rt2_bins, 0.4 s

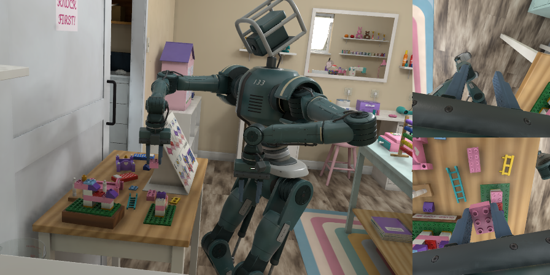R 496 -22 185, -4 -8 -100, -94 35 1, 30. L 304 324 153, -1 1 -100, 85 -53 -1, 42. Base. Camera 1020 1299 638, -47 -85 -24, -88 47 8

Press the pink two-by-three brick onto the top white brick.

0 134 189 89 124 128 99 254 128 128 128 128 128 128 158 128 128 128
